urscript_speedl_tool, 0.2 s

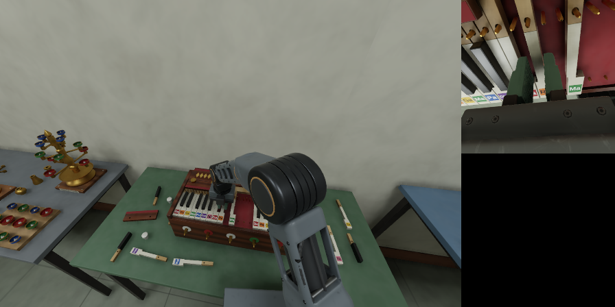R -31 612 431, 0 100 0, 99 0 -16, 17. Base. Camera 792, 0 62 78, 100 0 0

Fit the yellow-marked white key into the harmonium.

speedl(in_tool([0.022, 0.134, -0.096, 0.00, 0.00, 0.00]), a=5)
rq_move(208)
set_base([0.000, 0.000, 0.00])
